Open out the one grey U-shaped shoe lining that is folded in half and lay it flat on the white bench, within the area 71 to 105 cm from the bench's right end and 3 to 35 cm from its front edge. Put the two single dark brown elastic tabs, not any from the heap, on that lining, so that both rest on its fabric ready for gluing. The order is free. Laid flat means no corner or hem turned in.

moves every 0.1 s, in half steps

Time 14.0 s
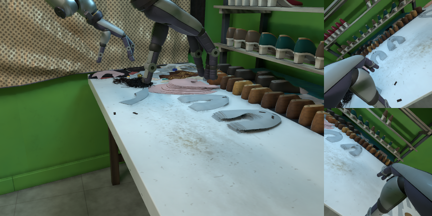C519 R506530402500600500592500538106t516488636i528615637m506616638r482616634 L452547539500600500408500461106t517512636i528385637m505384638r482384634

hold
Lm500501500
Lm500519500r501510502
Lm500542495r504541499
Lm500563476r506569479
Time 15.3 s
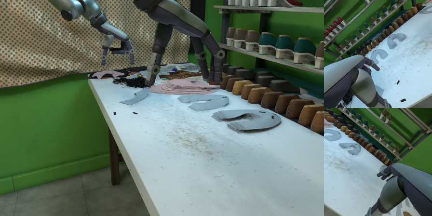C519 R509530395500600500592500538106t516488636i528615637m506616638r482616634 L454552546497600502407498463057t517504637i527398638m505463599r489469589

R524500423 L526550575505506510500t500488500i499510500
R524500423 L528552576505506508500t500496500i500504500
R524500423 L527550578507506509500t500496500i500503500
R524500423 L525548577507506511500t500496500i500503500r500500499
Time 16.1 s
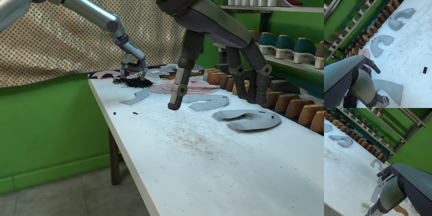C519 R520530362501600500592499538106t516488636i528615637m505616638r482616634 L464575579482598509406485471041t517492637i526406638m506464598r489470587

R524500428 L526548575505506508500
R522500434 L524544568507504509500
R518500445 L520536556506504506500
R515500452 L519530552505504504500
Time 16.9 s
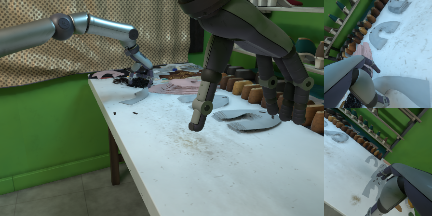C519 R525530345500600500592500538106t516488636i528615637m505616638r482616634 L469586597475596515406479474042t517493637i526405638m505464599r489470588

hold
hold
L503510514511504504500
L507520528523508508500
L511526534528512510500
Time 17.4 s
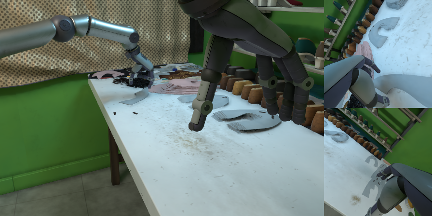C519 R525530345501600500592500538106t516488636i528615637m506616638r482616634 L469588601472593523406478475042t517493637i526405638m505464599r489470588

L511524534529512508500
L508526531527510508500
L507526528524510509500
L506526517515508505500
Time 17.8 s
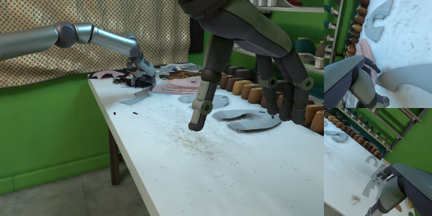C519 R525530345501600500592500538106t516488636i528615637m506616638r482616634 L471593608469585543405476479042t517493637i526405638m506464599r489470588

L504520508
L501518503
L502518501
L500510500
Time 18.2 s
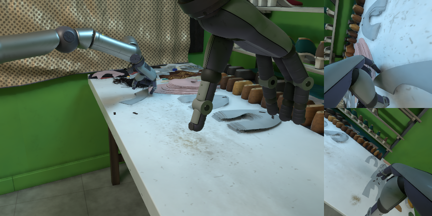C519 R525530345501600500592500538106t516488636i528615637m505616638r482616634 L472597609469583546405476480041t517493637i526406638m506464599r489470588

L497508501
hold
Li500497500
L494506500
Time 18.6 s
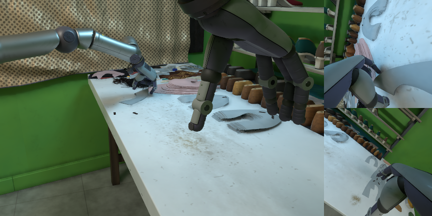C519 R525530345501600500592500538106t516488636i528615637m505616638r482616634 L472597609470584546405477480041t517493637i526407638m505464599r489470588

L484500503
L475494506501498503500i501497500
L469494508
L472496507t500498500i500502500
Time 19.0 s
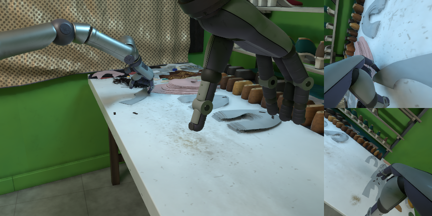C519 R525530345500600500592500538106t516488636i528615637m505616638r482616634 L467596610469583546405476479043t517493637i527404638m505464599r489470588

L483498505t500499500i500502500
L497496501499500497500t500495500i500506500m500501497r500500498
L504496501t500497500i500504500m500499500r500500501
L506496502t500494500i500505500m500499501r500500501
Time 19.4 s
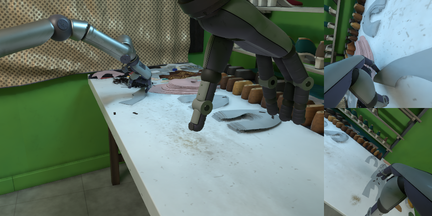C519 R525530345500600500592500538106t516488636i528615637m506616638r482616634 L466596611470584546405477479037t517489637i526409638m506464597r489470587

L506496500501500498500t500497500i500505500
L507496498t500495500i500507500
L506496500t500491500
L506496500501500498500t500490500i500507500
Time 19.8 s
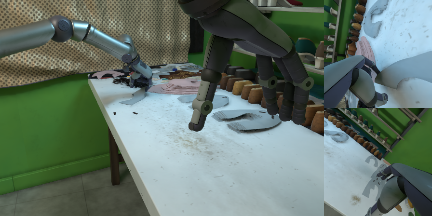C519 R525530345500600500592500538106t516488636i528615637m506616638r482616634 L467595611470584546405478479027t517483637i525416638m505463599r489470588

L506496500t500491500
L506496500t500496500i500505500
L506496500501500498500t500497500i500505500
L506496500t500496500i500507500
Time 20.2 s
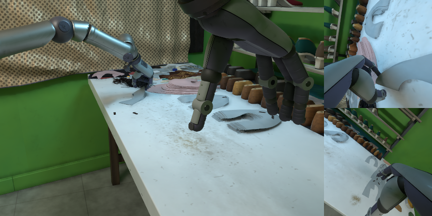C519 R525530345500600500592500538106t516488636i528615637m506616638r482616634 L469594611471584547404479479016t517475637i525422638m505463599r489470588

L506496500t500495500
L506496500501500498500t500493500i500505500
L506494500i500505500
L506494502499500497500t500495500i500505500
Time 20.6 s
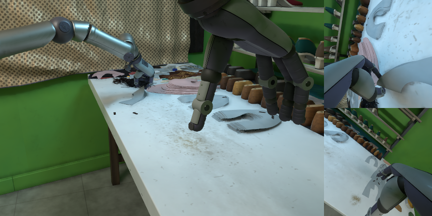C519 R525530345501600500592500538106t516488636i528615637m506616638r482616634 L470593611472584547404480479005t517468637i524430638m506463599r489470588

Lt500495500i500505500
Lt500496499i500504499m500501499r500500499
Lt500492498i499508498m500502496r500501496
Lt499496500i499505500m500501500r500499500
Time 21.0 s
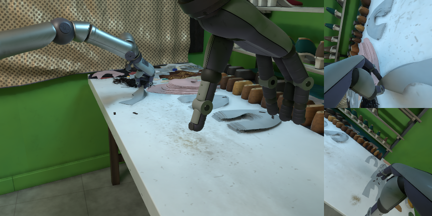C519 R525530345500600500592500538106t516488636i528615637m505616638r482616634 L470593611473584546404481479000t517462636i524436637m505464598r489470587

Li500502501m500500501r500499501
Lt499497501i500502501
Lt499494500i499504500r500500501
Lt499493499i499505500
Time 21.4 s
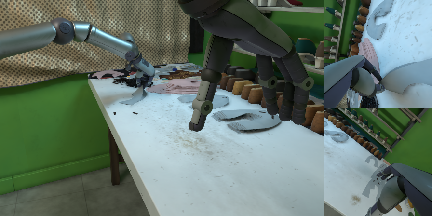C519 R525530345500600500592500538106t516488636i528615637m506616638r482616634 L470593611473584546404481479000t517461638i523441638m506463599r489469588

Lt499492499i499505500
Lt499492499i500505499
Lt499492499i500505498
Lt499490498
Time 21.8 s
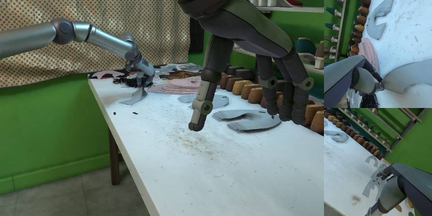C519 R525530345500600500592500538106t516488636i528615637m506616638r482616634 L470593611473584546404481479000t518459639i523443639m506463599r489469588

Lt499490497i499507498m500501498r500501499
Lt500486495i499512496m500502495r500501495
Lt500482493i498517493r500502495
Lt501480493m500502495r500501495
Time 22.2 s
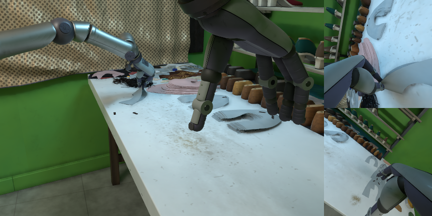C519 R525530345500600500592500538106t516488636i528615637m505616638r482616634 L470593611473584546404481479000t518459638i523444638m506463598r489470584

Lm500502495r500501495
Lm500502495r500501495
Lm500502495r500501495
Lm500502495r500501495
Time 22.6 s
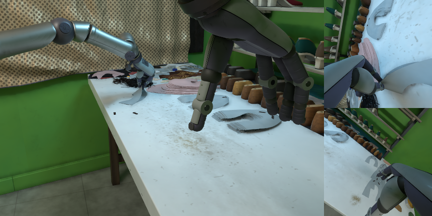C519 R525530345500600500592500538106t516488636i528615637m506616638r482616634 L470593611473584546404481479000t518458638i523444638m506464596r489472578

L497490497m500502495r500501495
L495474492m500502495r500500495
L491460488m500502495r500500496
L490460488m500502495r500500497
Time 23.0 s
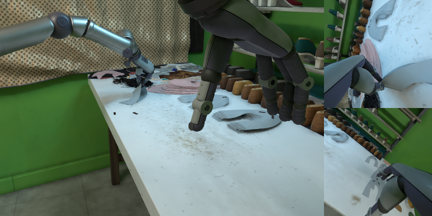C519 R525530345500600500592500538106t516488636i528615637m506616638r482616634 L469588610473584547404481479000t518458638i523444638m506465593r489472572

L490460488m500502495
L490458488m500502495
L491468490m500502495
L496484494m500502495
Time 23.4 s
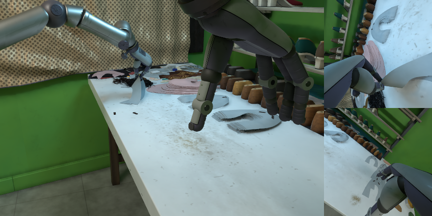C519 R525530345500600500592500538106t516488636i528615637m505616638r482616634 L467579608473584547404481479000t518458638i523444638m505466591r489472570

Lm500501495
Lm500501495
Lm500501495
Lm500501495
L498488495504502499500m500501495
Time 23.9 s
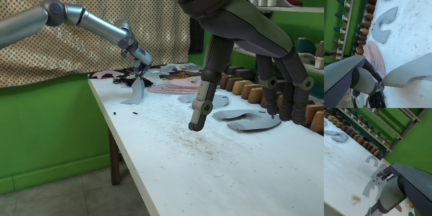C519 R525530345500600500592500538106t516488636i528615637m505616638r482616634 L467579607473584546404481479000t518458638i523444638m506467587r489472570

L492456482513508500500m500501495
L488426468520512499500m500501495
L486420461522514499500m500501495
L485420458523516500500m500501495
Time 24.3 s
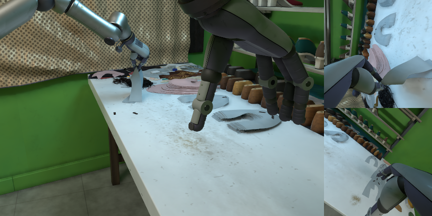C519 R525530345500600500592500538106t516488636i528615637m506616638r482616634 L466565602477577559403483484000t518458638i523444638m505467584r489472570

L487424455524516498500m500501495
L488428445524516498500
L493440431520514499500
L498450416514512497500
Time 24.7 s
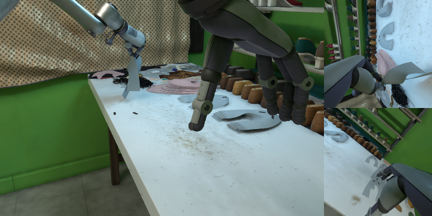C519 R525530345500600500592500538106t516488636i528615637m506616638r482616634 L464549590486566574401486493000t518458638i523444638m505468582r489472570

L504470406506508496500
L508486396502506494500
L509498393499506496500
L511502393499506496500
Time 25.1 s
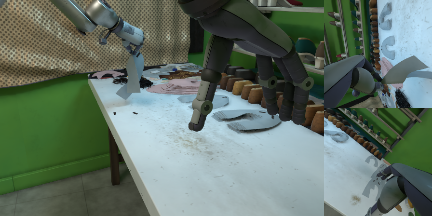C519 R525530345500600500592500538106t516488636i528615637m505616638r482616634 L466545568493564577400491499000t518458638i523444638m505468582r489472570

L511504393499506496500
L510504395499506496500
L513502394499506496500
L513504394499504496500
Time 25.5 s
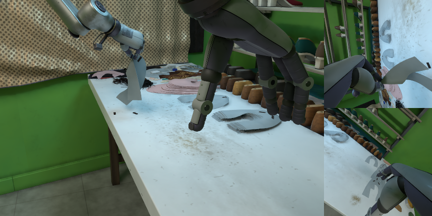C519 R525530345500600499592500538106t516488636i528615637m506616638r482616634 L470546544499564577400495504000t518458638i523444638m506468582r489472570

L511504393499504496500
L512504391501506496500
L512504391501506496500
L512504391499506496500
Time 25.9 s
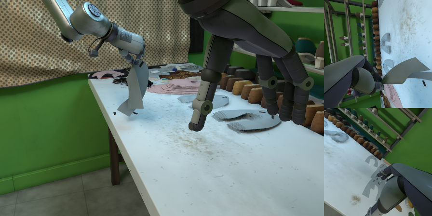C519 R525530345500600499592500538106t516488636i528615637m506616638r482616634 L473546521505563577400498507000t518458638i523444638m505468582r489472570

L512504391499506496500
L512504391500506494500
L511504393499506496500
L511502393499506496500
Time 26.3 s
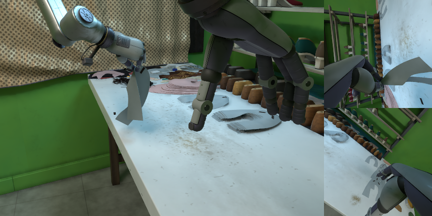C519 R525530345500600499592500538106t516488636i528615637m505616638r482616634 L476547497511563577401502512000t518458638i523444638m506468582r489472570

L514502392502506494500
L513504394502506494500
L511504393499506496500
L511504393499506496500
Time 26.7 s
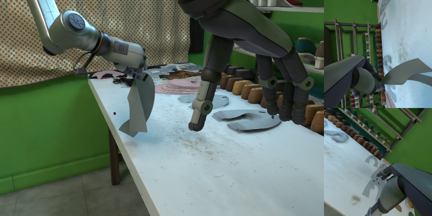C519 R525530345501600499592500538106t516488636i528615637m506616638r482616634 L480548473517562577402506516000t518458638i523444638m505468582r489472570

L513502394500506494500
L514504392500506494500
L513504394499506496500
L512504391499506496500
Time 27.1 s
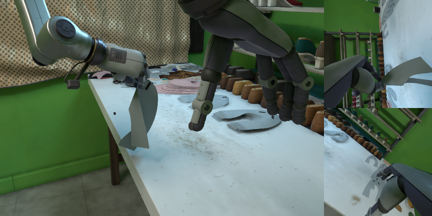C519 R525530345500600499592500538106t516488636i528615637m505616638r482616634 L483549449522561576403510521000t518458638i523444638m506468582r489472570

L514504392500506494500
L522510399500508494500
L539522421498510495500
L554536450495510496500
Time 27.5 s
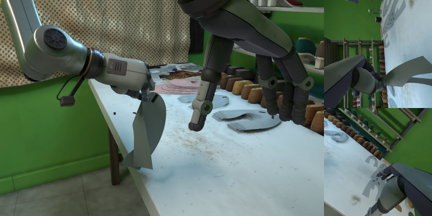C519 R525530345501600499592500538106t516488636i528615637m505616638r482616634 L489551428529560574404514526000t517458638i523444638m505468582r489472570

L565546475495510496500
L569548493494510498500
L572552501492510497500
L570550502492512497500
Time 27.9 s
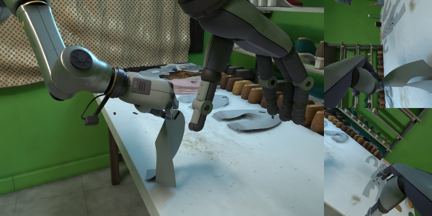C519 R525530345501600499592500538106t516488636i528615637m506616638r482616634 L504561425534563570406516531000t517458638i523444638m505468582r489472570

L570550502492512497500
L571552503492510497500
L571552503492510497500
L571550503492512497500
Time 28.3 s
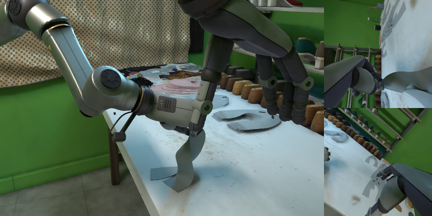C519 R525530345501600499592500538106t516488636i528615637m505616638r482616634 L519572424540565564409519537000t517458638i523444638m506468582r489472570

L565548502492512497500
L558544504492514497500
L556540503492514497500
L556540503491514497500
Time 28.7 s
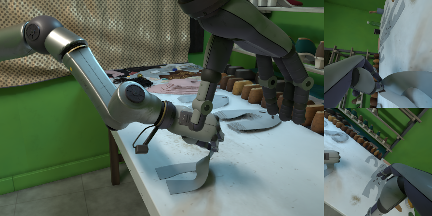C519 R525530345501600499592500538106t516488636i528615637m505616638r482616634 L532582424546568557413522544000t517458638i523444638m506468582r489472570

L557542502490514498500
L554540505492514499500
L550536503492512497500
L545532504492510497500
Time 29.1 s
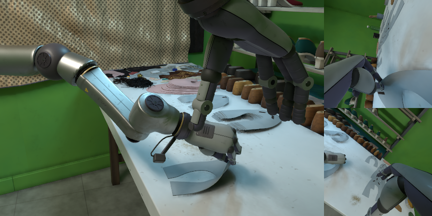C519 R525530345501600499592500538106t516488636i528615637m506616638r482616634 L544591424551571549417526550000t517458638i523444638m506468582r489472570

L532524501494508498500
hold
L506500502
L503500503
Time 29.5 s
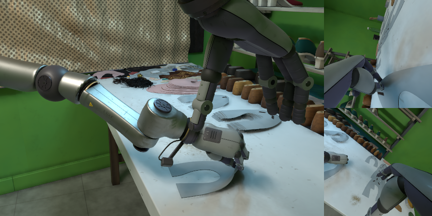C519 R525530345501600500592500538106t516488636i528615637m506616638r482616634 L548594424553572545419528552000t517458638i523444638m505468582r489472570

hold
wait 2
Lt501481494
Lt500489496i499507497m500500502r500500505
Lt500503498i501491501m500499504r500499510
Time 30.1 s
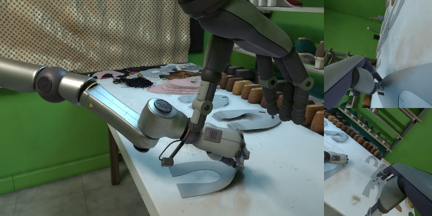C519 R525530345500600500592500538106t516488636i528615637m505616638r482616634 L548594424553571545419528552000t517458638i523444638m505468583r489472573

Lt499511499i502481502m500497510r500499510
Lt499513499i501484499m500498509r500498510
Lt499509500i501492499r500498509
Lm500498508r500498506
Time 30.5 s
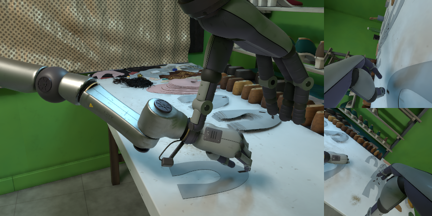C519 R525530345500600500592500538106t516488636i528615637m506616638r482616634 L548594424553571545419528552007t516470637i524427638m506466593r489470587

Li500501500
L500494500
L499472502
L497452503499498502500t500503500i500497500
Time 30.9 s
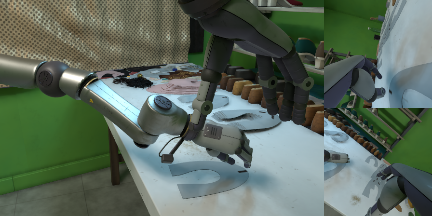C519 R525530345500600500592500538106t516488636i528615637m505616638r482616634 L548590425554571545419528552008t517470637i524428638m506464599r489469588

L485448512495494507500t500507500i501493500
L470456519489492513500
L457464529483486517500
L447476534480482520500
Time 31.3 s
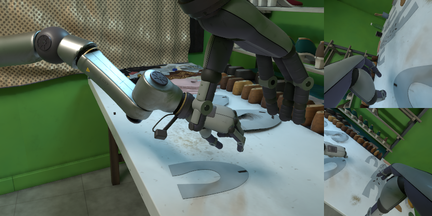C519 R525530345500600500592500538106t516488636i528615637m506616638r482616634 L540582429543580542413525543018t516477637i525421638m506464599r489469588

L444482537479482522500
L443482541478482524500
L443484539478482524500
L443482539479480522500
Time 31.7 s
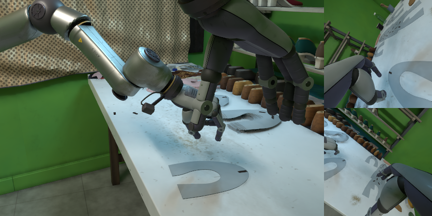C519 R525530345500600500592500538106t516488636i528615637m505616638r482616634 L527578437524592532405516527018t516477637i525421638m505464599r489469588

L443482539479480522500
L449484535480482520500
L471492521489490513500
hold
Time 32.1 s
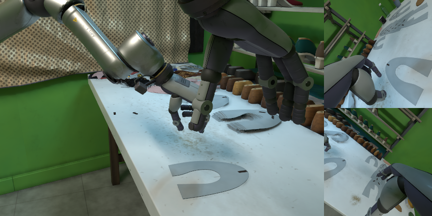C519 R525530345500600500592500538106t516488636i528615637m506616638r482616634 L518575442511597523402508516018t516477637i525421638m506464599r489469588

L498502499
hold
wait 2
Rm500492501r500498500
Rm500474500r502477502
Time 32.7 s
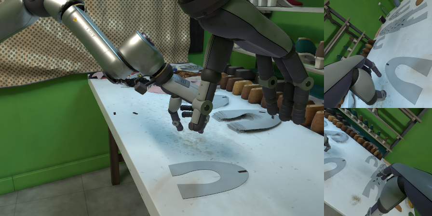C519 R525530345500600500592500538106t516488636i528615637m506614638r482615634 L518576442511597523402507516018t516477637i525421638m505464599r489469588

Rm500445486r505442490
Rm500434464r506427465
Rm500454467r504445456
Rr502476472
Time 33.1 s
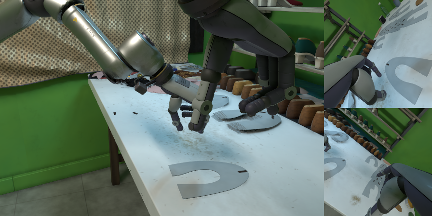C519 R525530345500600500592500538075t517488636i528615637m505543609r489539605 L518576442511597523402507516018t516477637i525421638m506464599r489469588

Rm500494490
Rm500497494r500497493
R498504510t500503501i500497501 L495498509499498502500
R490516545500498500500t500509501i499491501 L474492544497492501500
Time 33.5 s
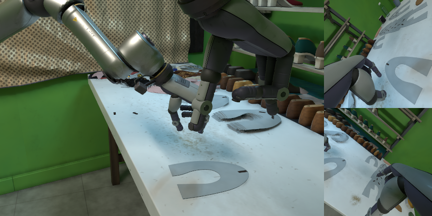C519 R525531346500600500592500538071t517488636i528614638m505537599r489531590 L517575443510597523401507515018t516477637i525421638m505464599r489469588

R479528582t500511501i499488501 L452486578496486501500
R473532597500496500500t500512500i499489500r500500499 L445482593496484501500
R473534597t500511500i499490500 L443482592496484501500
R475532597500498500500t500509497i499490495 L442484594496484501500
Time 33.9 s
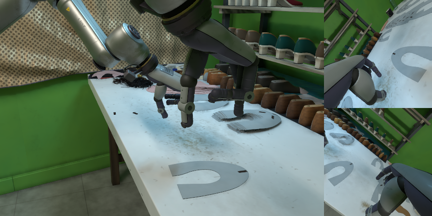C519 R520537365500600500592500540048t517503637i527599639m506537599r489531588 L506572461509597521400508504018t516477637i525421638m506464599r489469588

R475534597500496500500t500510490i499490489 L443484592496484501500
R473534597t500513480i499489480 L443484592496484501500
R473534597500498500500t500511483i499489481 L442482594496484501500
R476534596501498498500t500510487i500489487 L443484592495484502500
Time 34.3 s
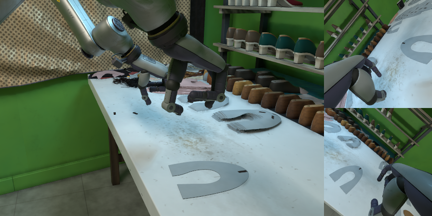C519 R514545386500600499591500542025t517519619i526584619m506537599r489531588 L493568481507598518401509492018t516477637i525421638m505464599r489469588

R475536599503496499500t500509494i499490495 L443484592497484503500
R475534597502496501500t500504497 L444484588497484501500
R475534599t500504498i500495499 L443482592496484501500
R473534597503498499500t500502500i500498499 L443482592496484501500
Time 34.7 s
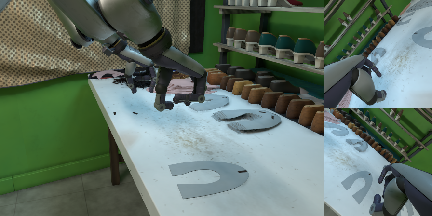C519 R508553408500600499590501545012t517527613i525574614m505537599r489531588 L480564501505599516402508480018t516477637i525421638m505464599r489469588

R474532595503496499500t500507498i499494497m500498496r500499496 L444484590496484501500
R476534596t500501500i500499500m500500499r500499500 L443484592496484501500
R477532598502498501500t500504498i500496498m500499497r500499498 L443482592496484501500
R477532598502496501500t500499501i500502502m500501502r500501502 L443482592497484501500
